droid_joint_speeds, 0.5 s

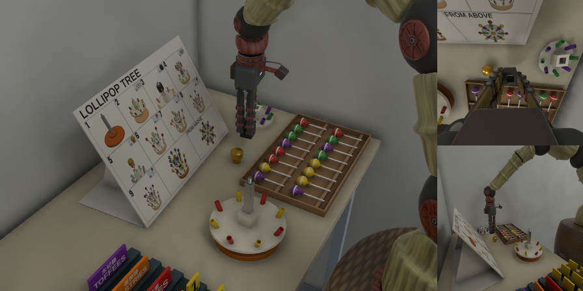R joints 27 31 30 74 0 45 -45, 621 -301 82, 1 -1 -100, 31 -95 1, 31. Torso joints 244. Base. Camera -16 556 788, 53 -61 -59, -76 -65 0

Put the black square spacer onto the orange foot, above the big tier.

[-0.17, -0.52, 0.08, 0.46, 0.01, -0.02, 0.26, 0.81, 0.000, 0.000, 0.000, 0.000]
